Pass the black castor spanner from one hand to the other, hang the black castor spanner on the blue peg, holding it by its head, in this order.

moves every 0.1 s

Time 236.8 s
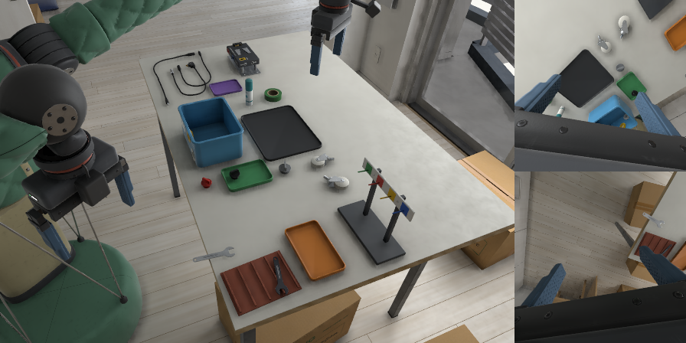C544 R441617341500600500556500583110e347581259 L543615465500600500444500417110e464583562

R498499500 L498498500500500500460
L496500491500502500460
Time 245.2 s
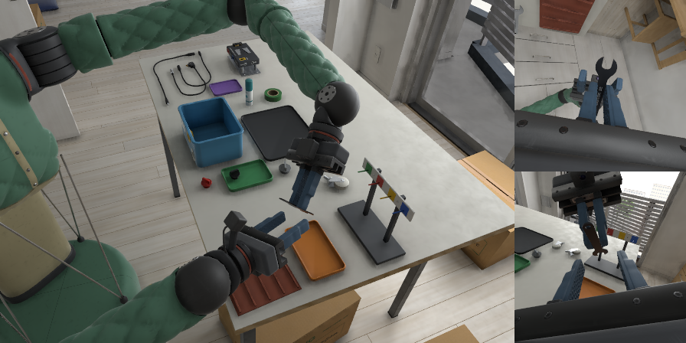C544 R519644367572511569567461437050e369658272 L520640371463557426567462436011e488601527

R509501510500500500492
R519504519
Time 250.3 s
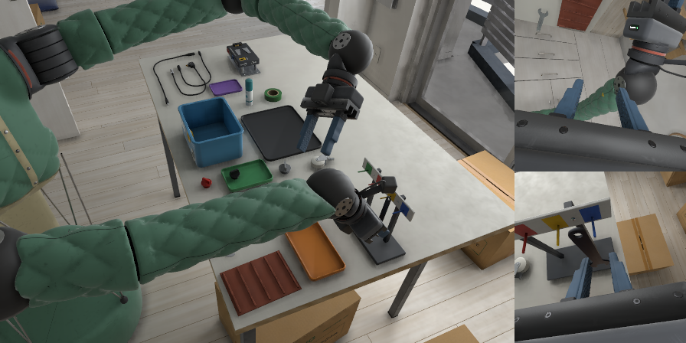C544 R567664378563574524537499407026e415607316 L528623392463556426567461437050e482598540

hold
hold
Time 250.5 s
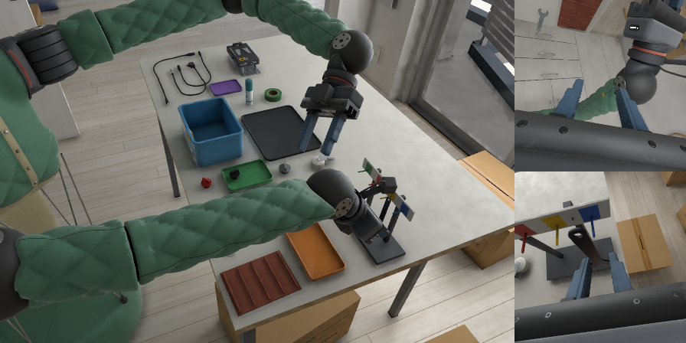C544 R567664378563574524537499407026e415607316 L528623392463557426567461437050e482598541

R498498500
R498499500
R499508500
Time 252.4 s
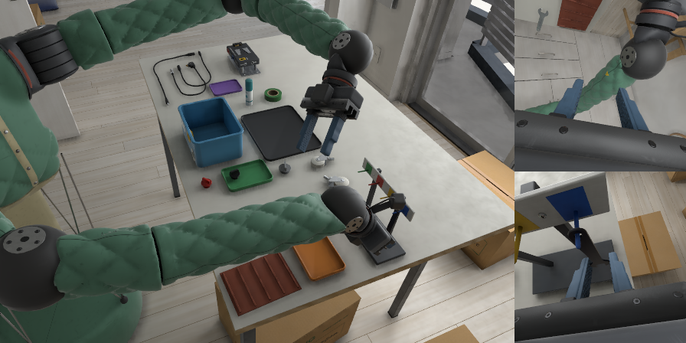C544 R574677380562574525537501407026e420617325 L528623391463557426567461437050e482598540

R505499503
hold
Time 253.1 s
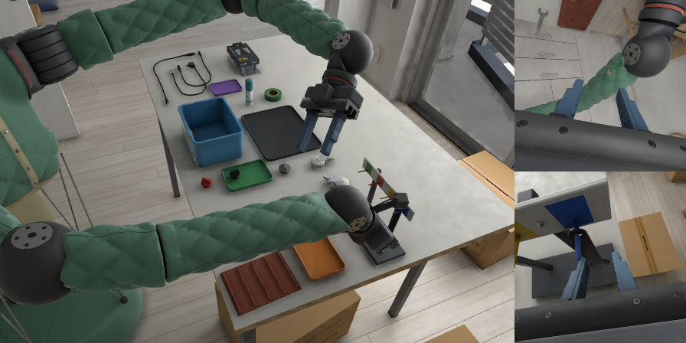C544 R576677381562574525536501407043e421618328 L528623391463557426567461437050e482598540

hold
R498497500
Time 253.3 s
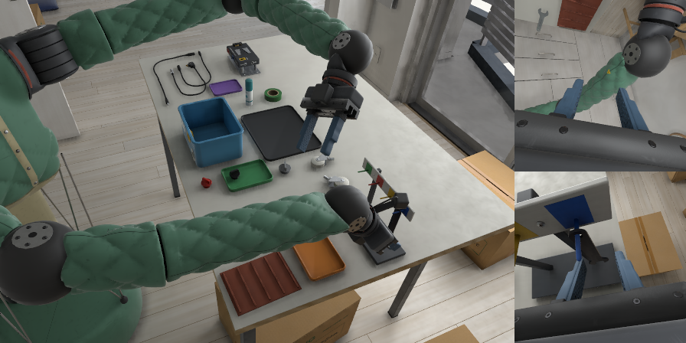C544 R576677381562574525537501407043e421619328 L528623392463556426567461437050e482598540

R497497500500500500507
R492495498
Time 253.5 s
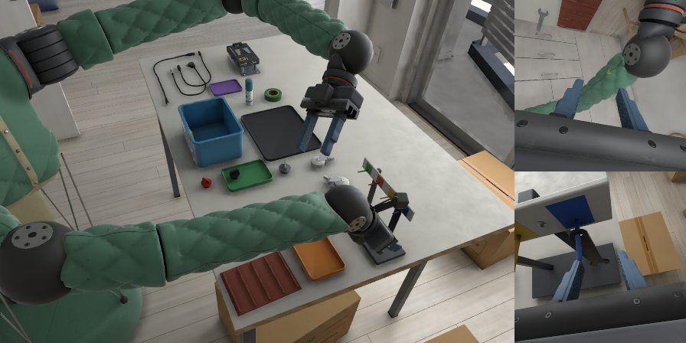C544 R576677381562574525537502407050e421618328 L528623391463556426567461437050e482598540

R484492494
R473485488
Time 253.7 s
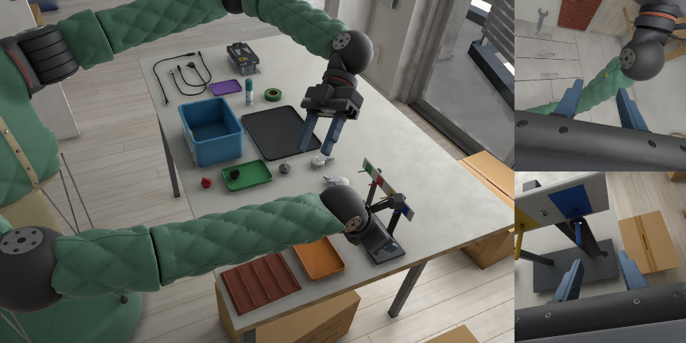C544 R572676379562574525536501407050e419617324 L528623391463556426567461437050e482598540

R463478485
R458472484
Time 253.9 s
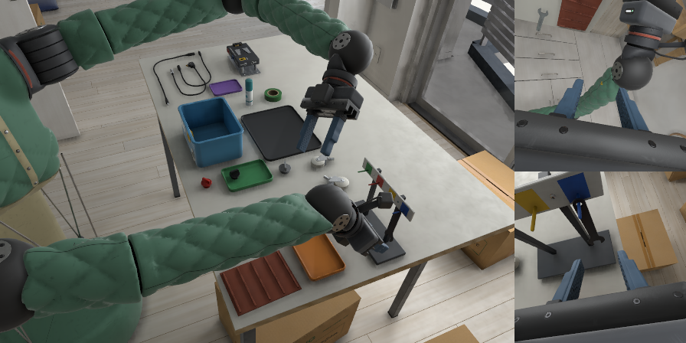C544 R564671376562574525536501407050e415612315 L528623391463557426567461437050e482598540

R458471485
R465474488e483483476
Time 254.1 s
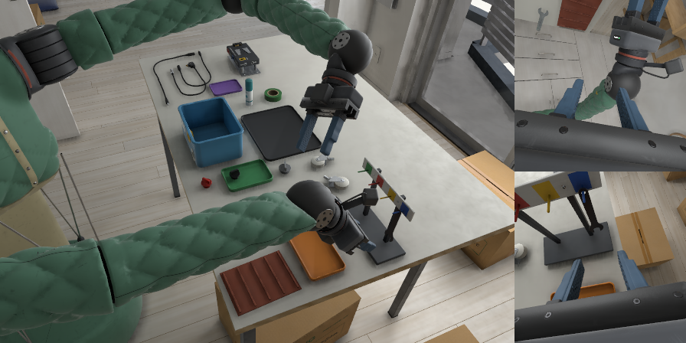C544 R556666373562574525536501407050e409606306 L528623392463557426567461437050e482598541

R474479490
R485487495
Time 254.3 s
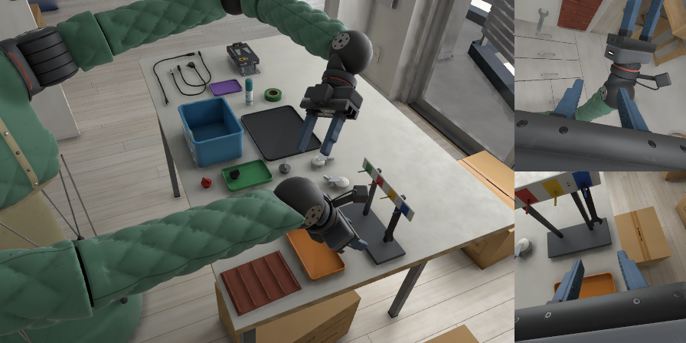C544 R552662371562574525536501407050e405601302 L528623392463557426567461437050e482599541

L499498500
R498498500
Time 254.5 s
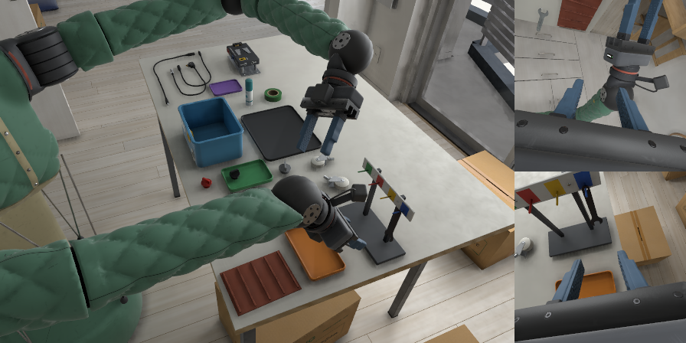C544 R551662371562574525536501407050e405600301 L528623392463557426567461437050e482598540

hold
hold
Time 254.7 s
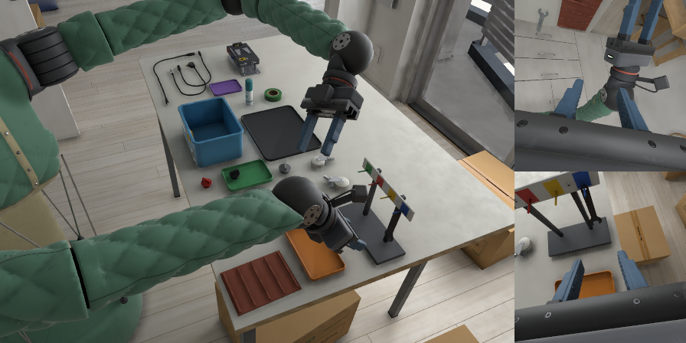C544 R551662371562574525536502407050e404600300 L528623391463556426567461437050e482599540

hold
L498498500
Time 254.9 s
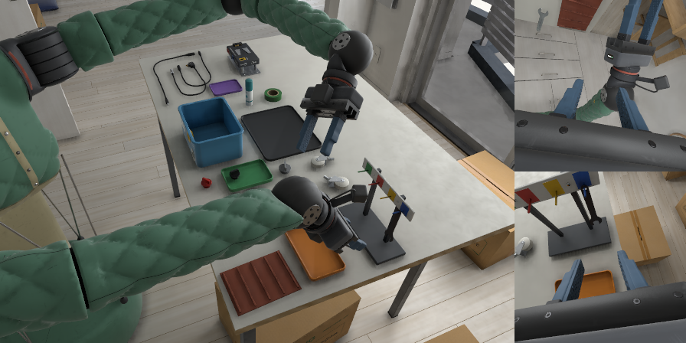C544 R551662371562574525536502407050e404600300 L528623391463557426567461437050e482599540

hold
R498498501 L499498500
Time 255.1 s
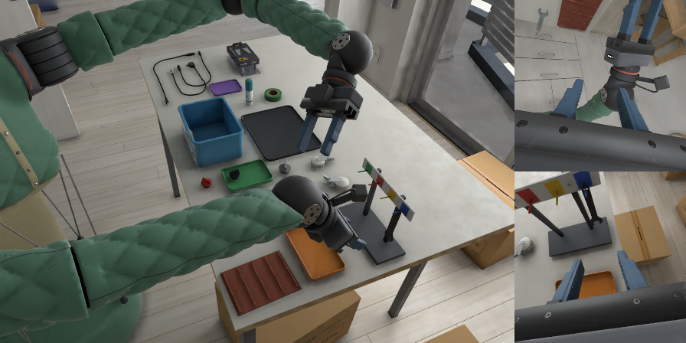C544 R551662371562574525537502407050e405600301 L528623392463557426567461437050e482599540

hold
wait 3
R499498500
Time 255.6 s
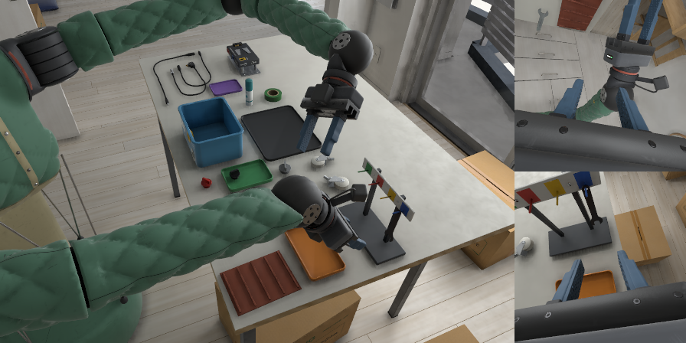C544 R551662371562574525537502407050e404600301 L528623392463557426567461437050e482599540

hold
hold
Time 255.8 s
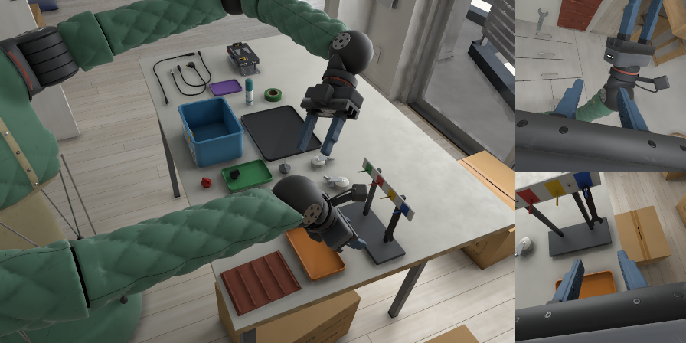C544 R551662371562574525537502407050e405600301 L528623391463557426567461437050e482599540

hold
hold
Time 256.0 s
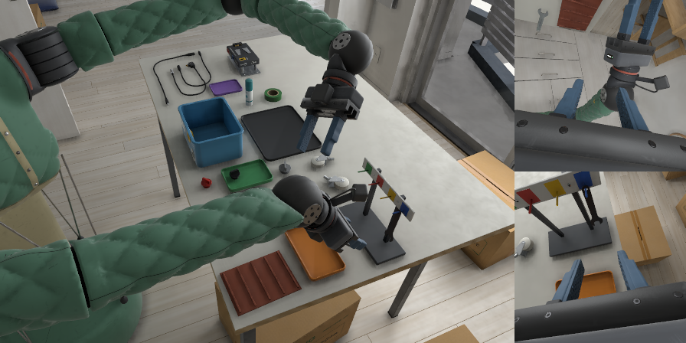C544 R551662371562574525537502407050e405600301 L528623391463557426567461437050e482599540

hold
hold
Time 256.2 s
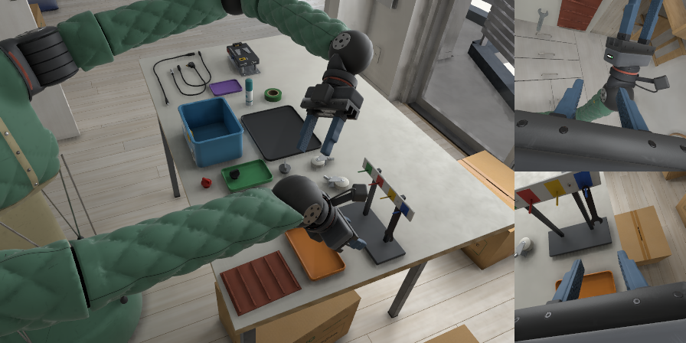C544 R551662371562574525537502407050e405600301 L528623391463557426567461437050e482599540

hold
hold
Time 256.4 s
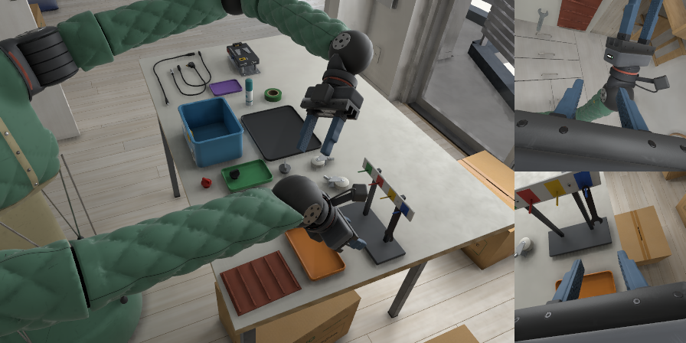C544 R551662371562574525537502407050e405600301 L528623391463557426567461437050e482599540

done
